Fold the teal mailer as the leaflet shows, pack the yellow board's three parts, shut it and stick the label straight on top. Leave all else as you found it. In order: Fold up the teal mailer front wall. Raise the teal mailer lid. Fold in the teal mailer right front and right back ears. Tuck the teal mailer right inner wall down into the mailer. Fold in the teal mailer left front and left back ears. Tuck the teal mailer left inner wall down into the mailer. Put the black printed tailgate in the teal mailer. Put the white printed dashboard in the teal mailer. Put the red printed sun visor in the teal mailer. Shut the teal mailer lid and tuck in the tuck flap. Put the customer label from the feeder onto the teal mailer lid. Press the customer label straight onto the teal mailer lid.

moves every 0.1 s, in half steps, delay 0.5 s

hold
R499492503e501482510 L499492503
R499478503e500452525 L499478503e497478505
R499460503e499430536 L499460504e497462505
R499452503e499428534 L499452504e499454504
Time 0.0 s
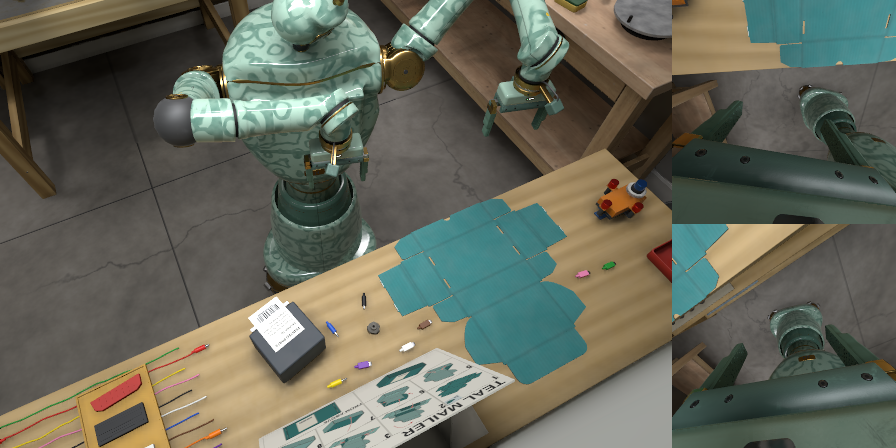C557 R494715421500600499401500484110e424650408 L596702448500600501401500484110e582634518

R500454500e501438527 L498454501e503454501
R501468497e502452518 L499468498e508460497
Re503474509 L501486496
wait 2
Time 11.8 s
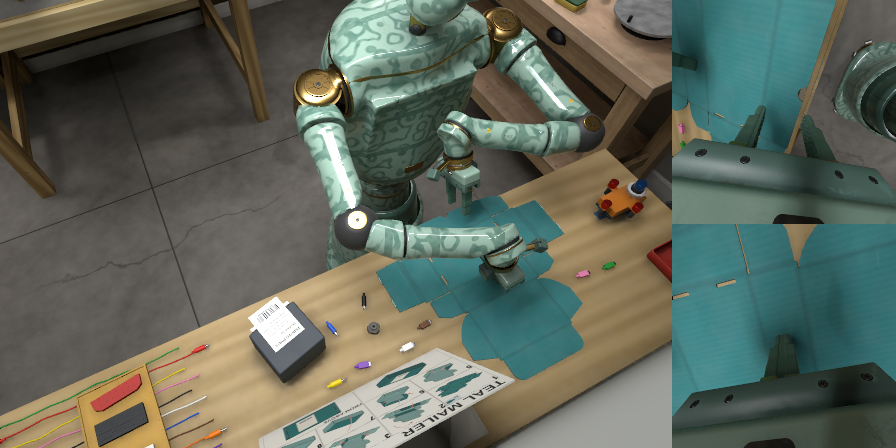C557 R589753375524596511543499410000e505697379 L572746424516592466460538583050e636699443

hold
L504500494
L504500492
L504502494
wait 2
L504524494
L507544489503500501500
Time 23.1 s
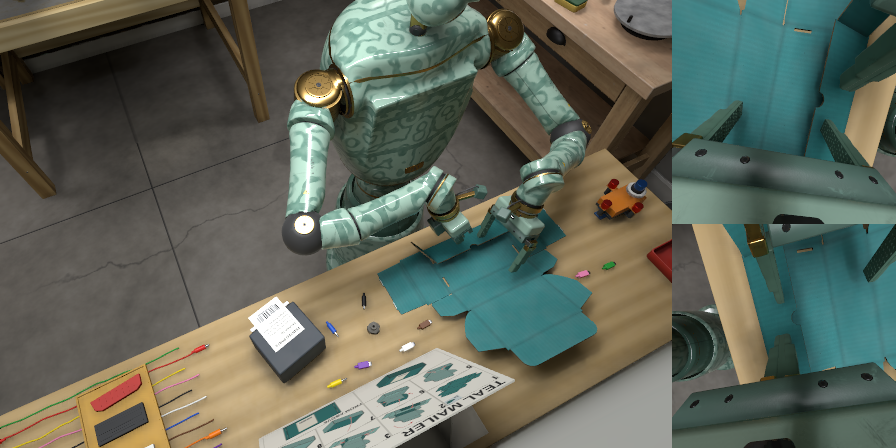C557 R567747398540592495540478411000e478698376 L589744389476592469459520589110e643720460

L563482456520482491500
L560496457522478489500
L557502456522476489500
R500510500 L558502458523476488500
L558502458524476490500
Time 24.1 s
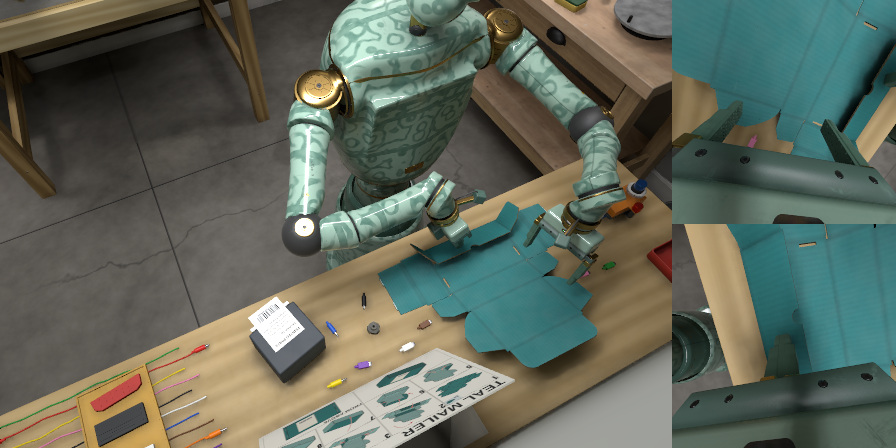C557 R568749397540591494540477411000e478699376 L614730373492599487440506580110e639696444

hold
hold
hold
L500500500
L501516497
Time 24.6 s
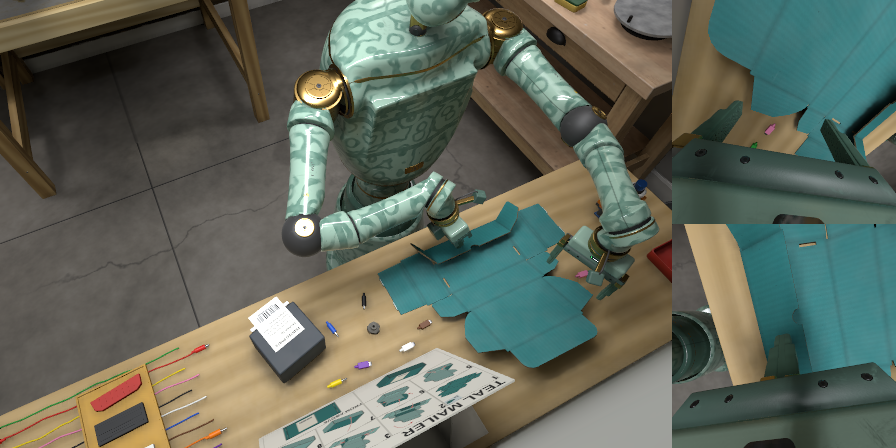C557 R568749397540591495540477411000e478699376 L624730365499600501430499571110e629689436

L502542493
L500558494
L498554501
L495530510498500501500
L492502521497502503500
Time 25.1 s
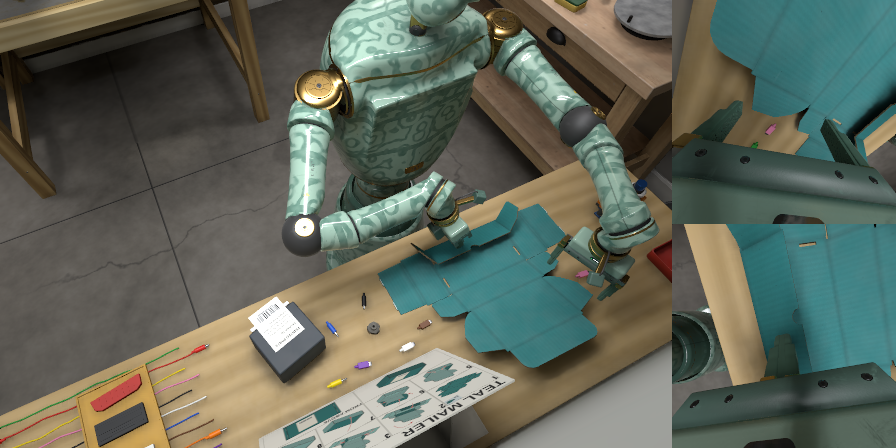C557 R568749397540591495540477411000e478699376 L624730365500600500430500571110e629689436

L491470530496508512500
L489442537492514521500
L485430543492520528500
L484432547494522532500
L484442547494524534500
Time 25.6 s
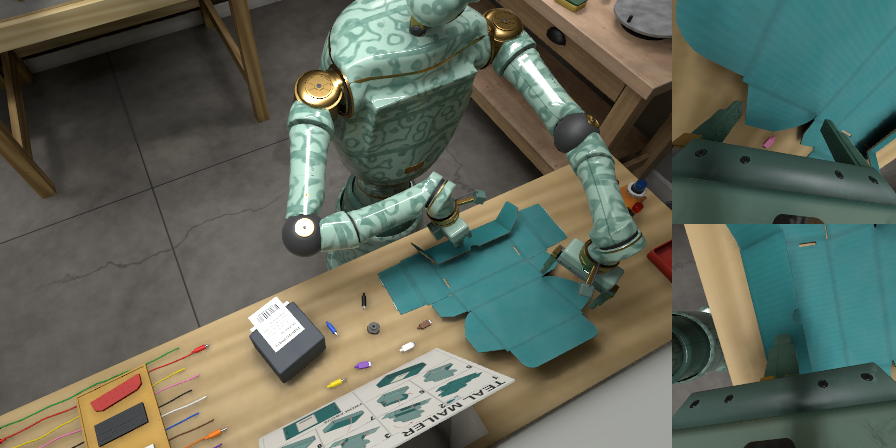C557 R568749397540591495540477411000e478699376 L624741366499600500430500571110e631696438

L484448547496524533500
L485454549498524532500
L487458551498522532500
L487462549500522532500
L482464546499522530500
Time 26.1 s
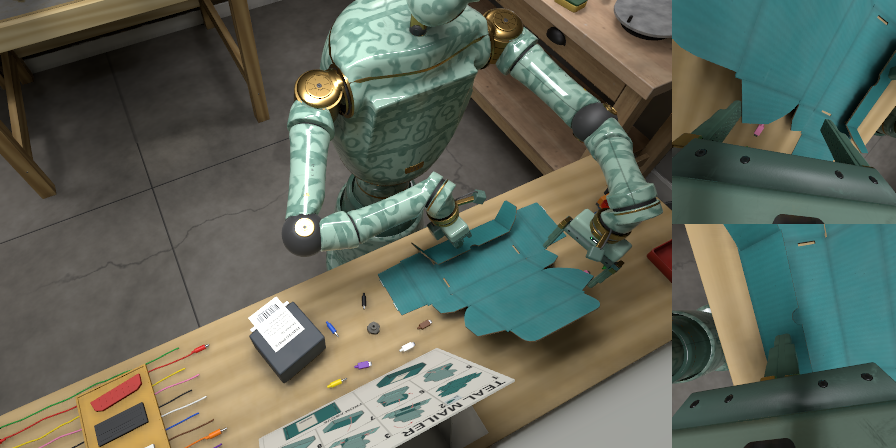C557 R568749397540592495540477411000e478699376 L621726376479598494442492581110e645695448

L468460525499518523500
L451450497e486482477
L436446473e468472456
L430448462500502500500
L432456459
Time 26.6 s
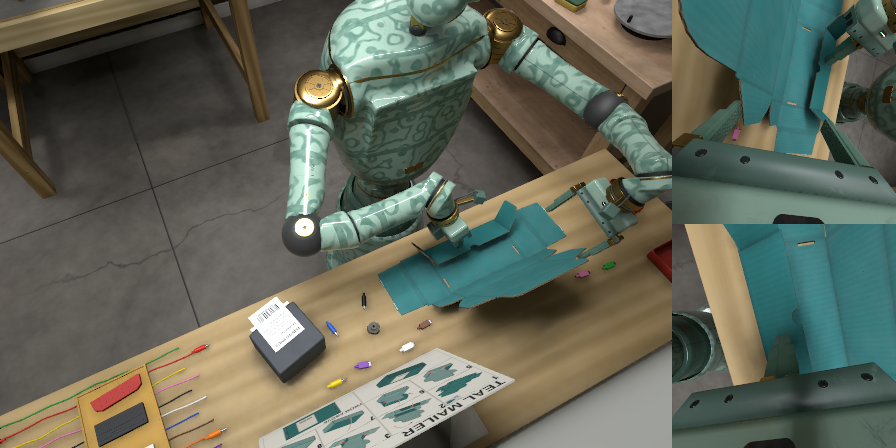C557 R568749397540592495540477411000e478699376 L617716389452588500464480591110e652695456

L437466462
L453478471
L476490485
hold
hold
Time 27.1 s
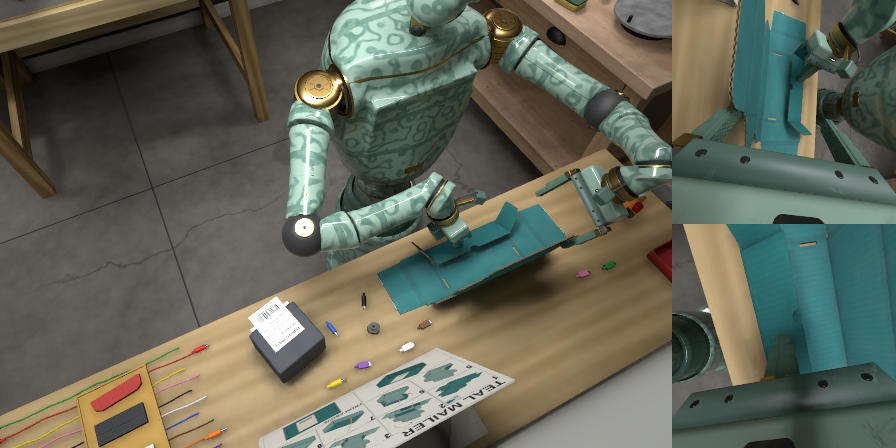C557 R568749397540592494540477411000e478699376 L603703386445584503471478593110e645688447

hold
hold
hold
L499498504
hold
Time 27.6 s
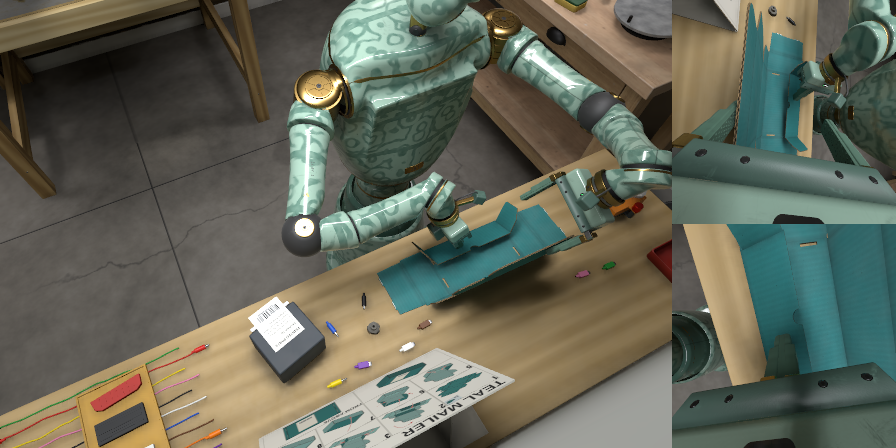C557 R568749397540592494540477411000e478699376 L595700381445584503471478593110e640685443

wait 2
L501502496492494496460
L501506489483488493460
L501508485477484489460
L503508484475484487460
L501506485477484489460e506532511
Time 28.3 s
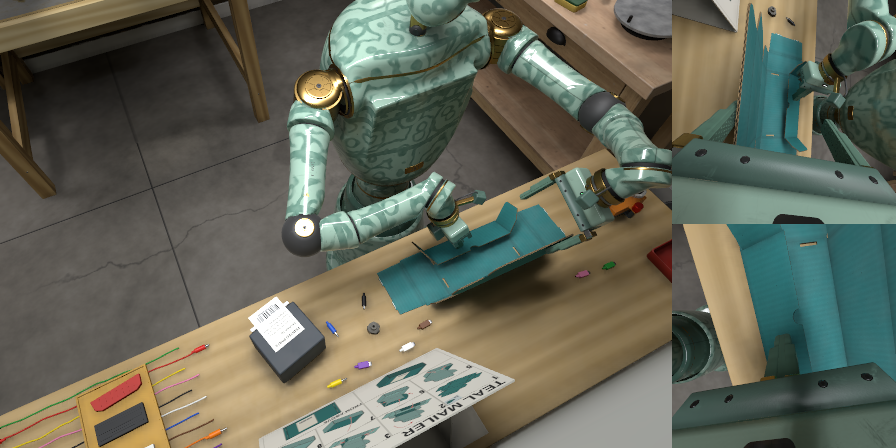C557 R568749397540592494540477411000e478699376 L595699381445584503471478593110e641685443

L502506487480486492463
L500504494487492494500
R501504504 L499502498
R496486512
R491468524
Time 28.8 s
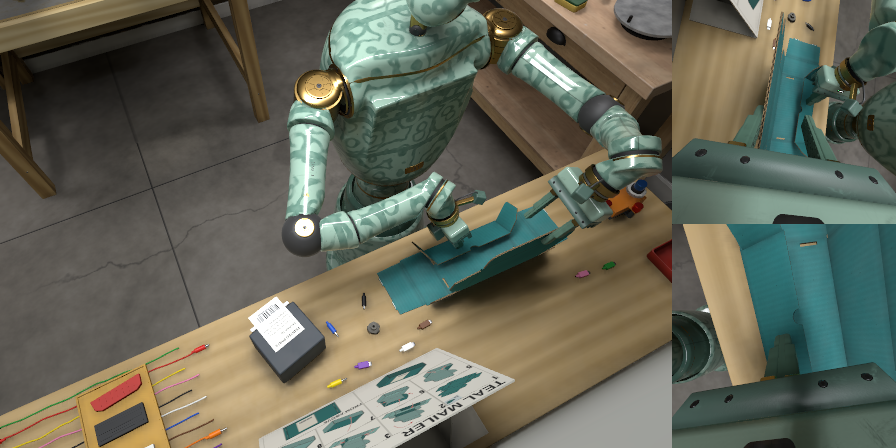C557 R568749397540592494540477411000e478699376 L595701378453587483460497591027e643691446

R480462536 L492502509
R473464540 L488502521
R473450534 L487502525
R476434516503502503500 L487504525
R475442470511510509500 L490506522
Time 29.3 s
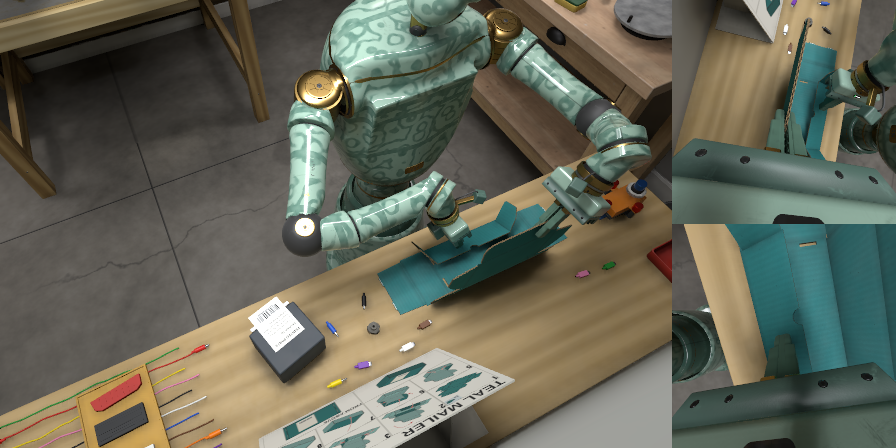C557 R567747398540592495540478411000e478697376 L596702377457586474456505590002e643694447

R472462427518518515500 L491510518
R473474412520520516500 L495512510
R479480423517518513500
R487490456511512509500
R495496485
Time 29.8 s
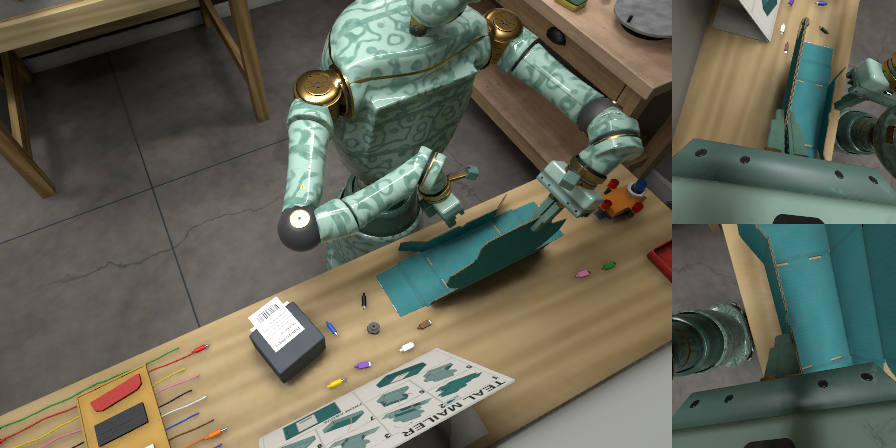C557 R561734405539592496539479410000e475686374 L593701381457586473455506589002e646694449

hold
R502500499
R496500499498502501540
R469502496501510502540
R438504491503518503540
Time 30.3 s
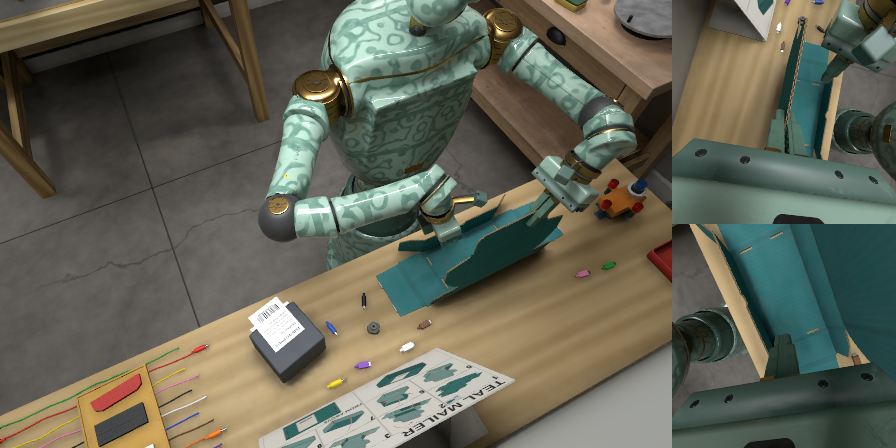C557 R555729388529596505527496404000e469682375 L592701383457586473455506589002e646694450

R411506487503526503540
R405510485503528503540
R423528490503524503530
R449552494504518501500
R476570497503510497500
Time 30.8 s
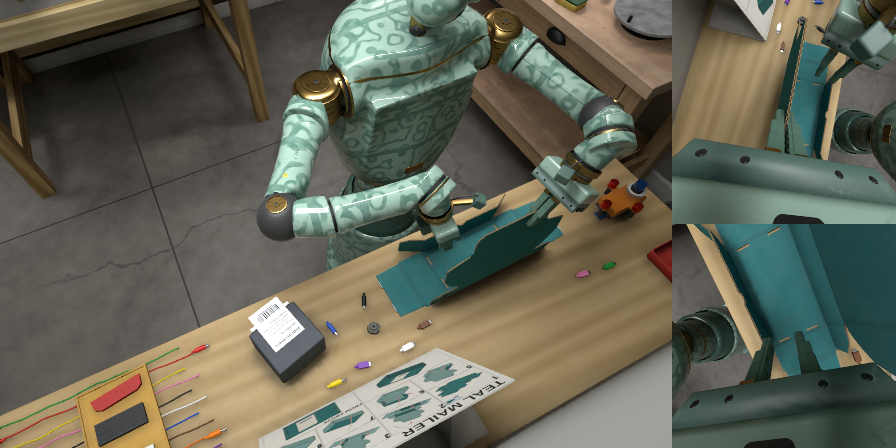C557 R551729388528596503523497403053e463681376 L592701383457586473455506589002e646694450

R496572493500506494500
R514550472501504483500
R529526448501504472500
R536510437499500466500
R541502440499496465500
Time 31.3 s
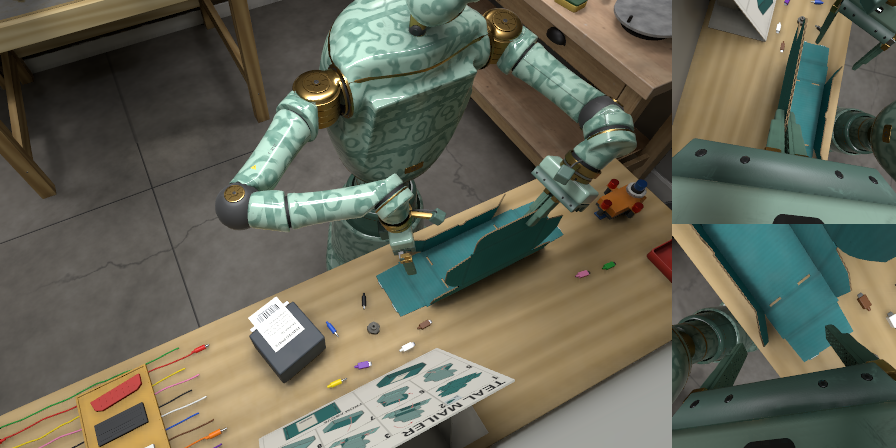C557 R532737385528596501503500400110e445686384 L592701383457586473455506589002e646694450

R539498451500490468500
R535498465502484474500 L500510500503502501500
R528498482500476481500
R520496496501470489500
R511498503500466494500
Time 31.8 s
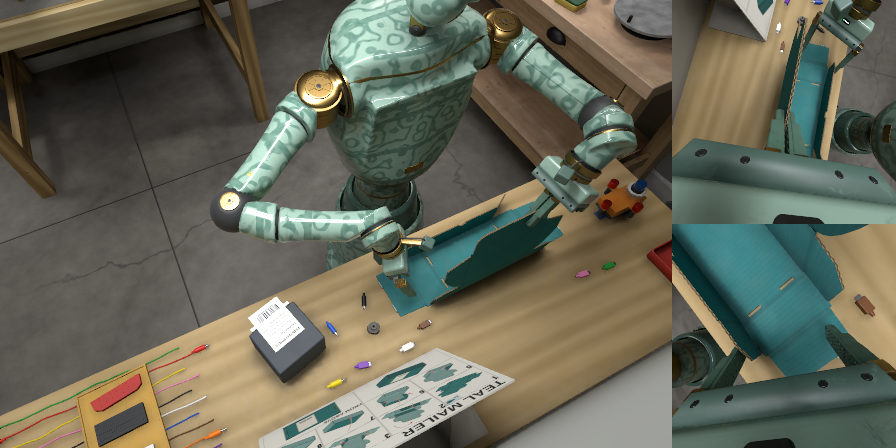C557 R538747375546589501501500400110e442693387 L592701383457586473455506589002e646694450

R511498507499466496500
R506496525496470499500
R505492540492474503500
R505492534494480500500
R511492520
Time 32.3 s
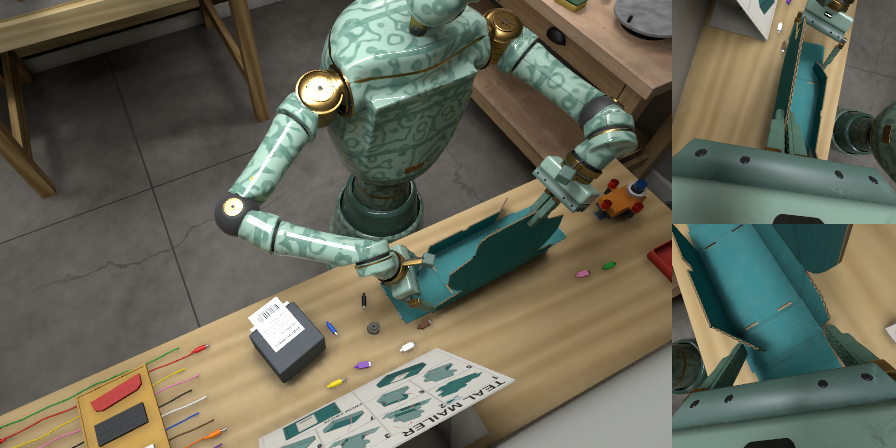C557 R544747369559580514522500403110e445696386 L593701383458586473454506589002e647694450

hold
hold
hold
hold
hold
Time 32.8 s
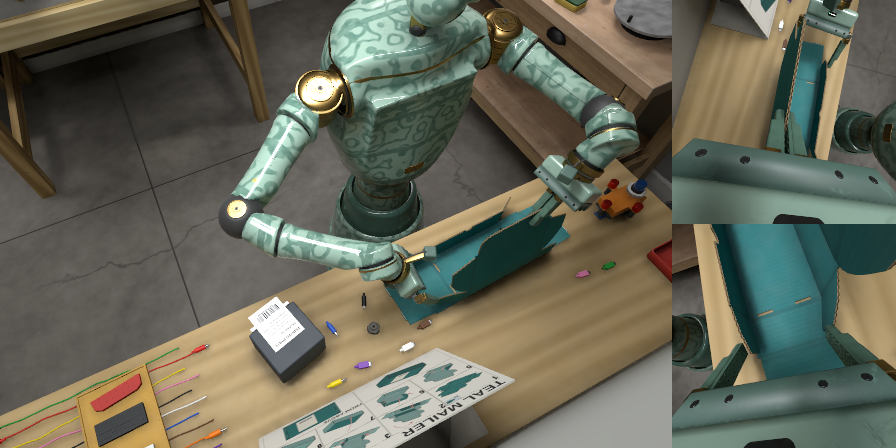C557 R543747374554582521539498408109e446696386 L593701383459587473454506588002e647694450

R503496501499498498500
R499498496501506502500
R494498489501516504500
R491498484500522506500
R488498483500526506500 L496504501
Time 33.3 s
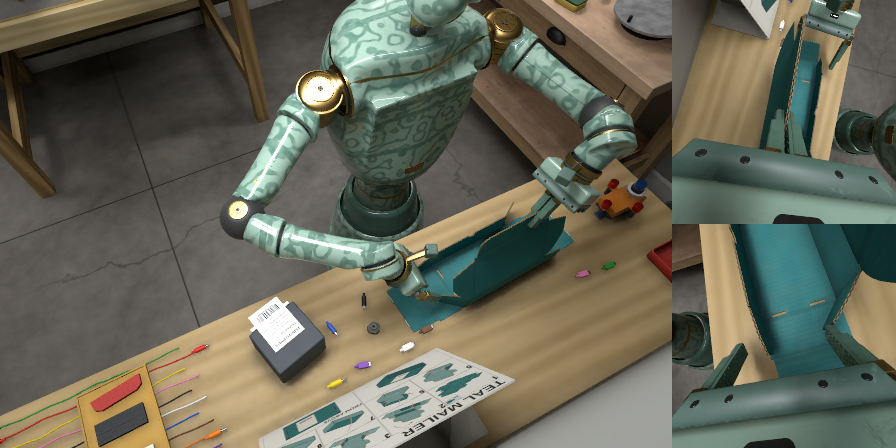C557 R544747374554581522541498409109e446696385 L593702383459587472454506588002e647695450

R491500484499526509500 L506504492504500501500
R492500484499528509500 L516504480503494501500
R495498485499524509500 L520506472502492499500
R496500489500520506500 L521508474502492499500
L514508485502494499500
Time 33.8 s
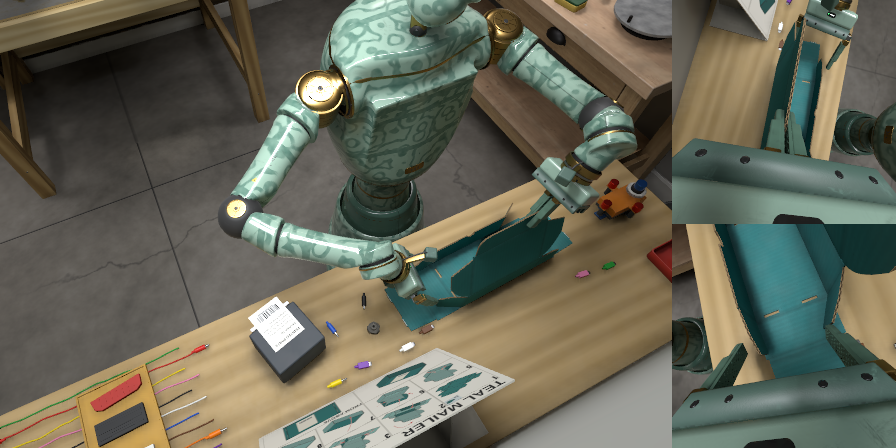C557 R542747371553583516529499404110e444695386 L592702383457586473455506589002e646695450

L509508495
R502498499498500501500
hold
hold
R498510494497498497500
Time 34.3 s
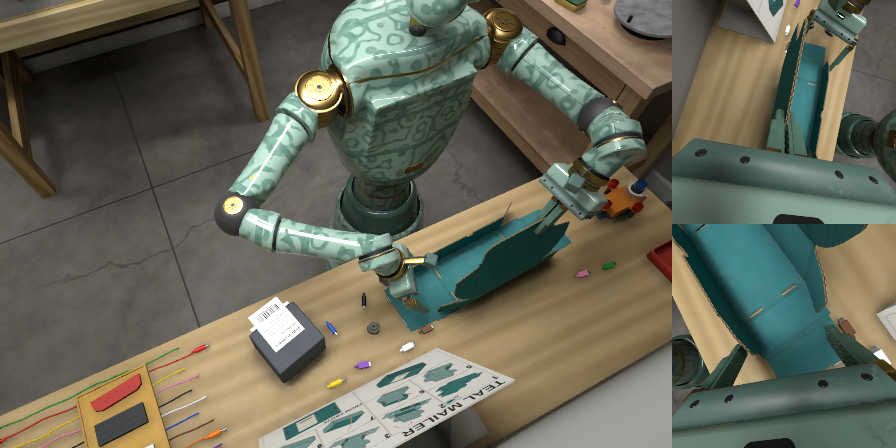C557 R540747368550586504508500400110e444694386 L596701377458586471451505587002e645694448

R497518486493494492500
R503514482494492489500
R511506482497490491500
R518502484500488494500e511504494
R516500486502490493500e516498491
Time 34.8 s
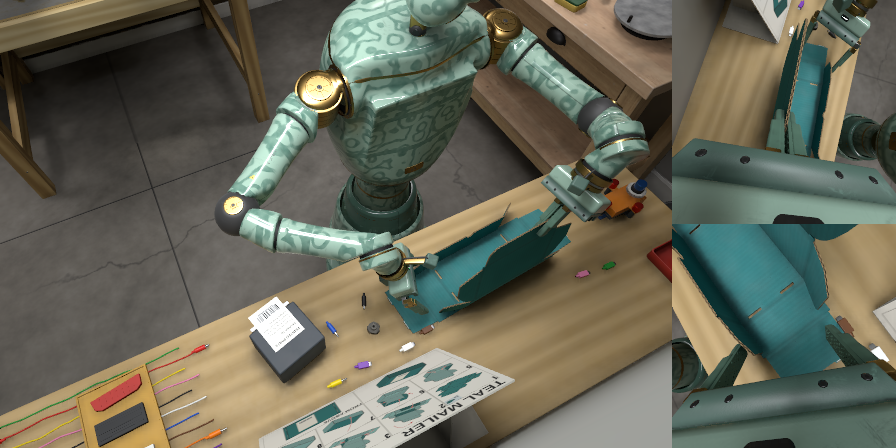C557 R540747367550586503508499400110e444694386 L596701377458586471450505587002e645694449

R510498491501494496500e509500495
R503500497
hold
hold
R511500496500488500500
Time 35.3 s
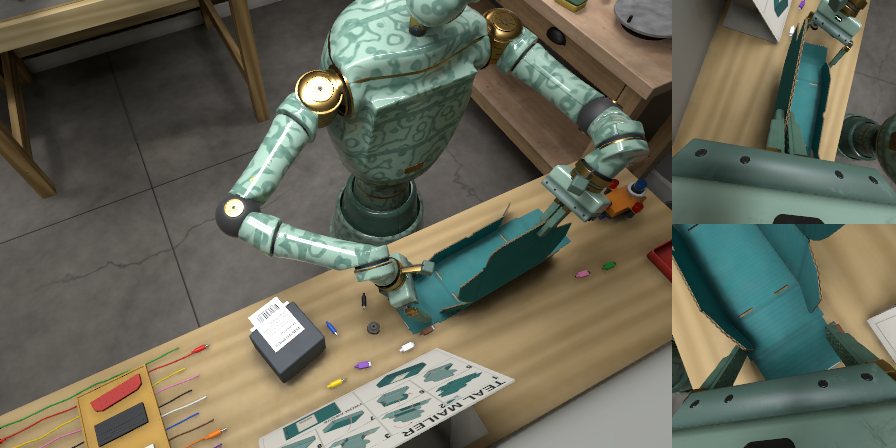C557 R542749363556583506517496401110e445696386 L596701377458586470450505586002e645694449

R523500494500476500500
R527500498500466500500
R523498507500464500500
R516498516501468502500
R511498522499476504500
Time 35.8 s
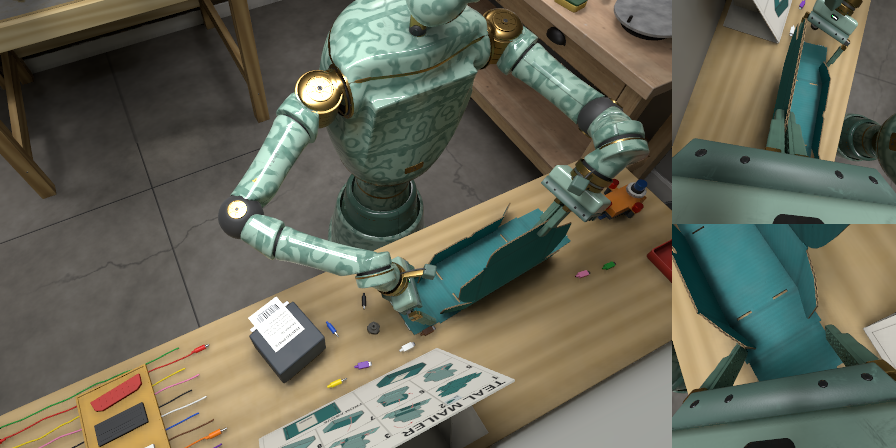C557 R543749362557582507519496402110e446696385 L596701377458586470450506586002e645694449

R508500516499486504500
hold
R501500502
hold
R503498501500500500460
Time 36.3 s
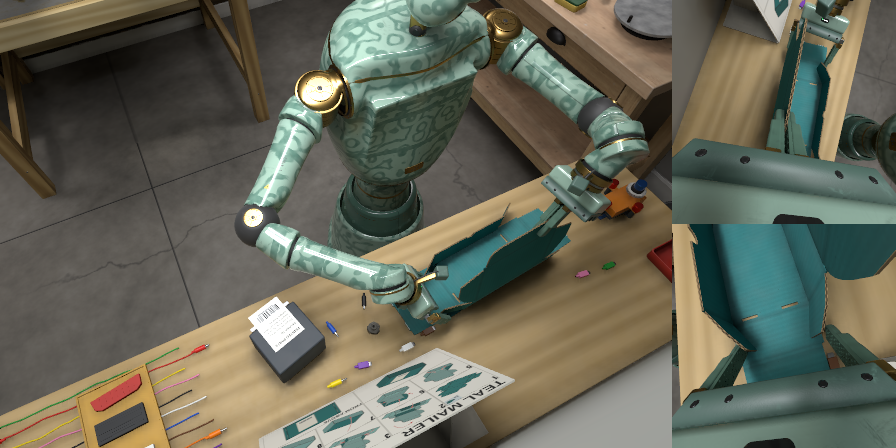C557 R548749363552582524546497411110e456698381 L596701377458586470450505586002e645694449

R509498508499500503500
R517498513496502506500
R528504522494500508500
R541508529495500510500
R551510532495500510500
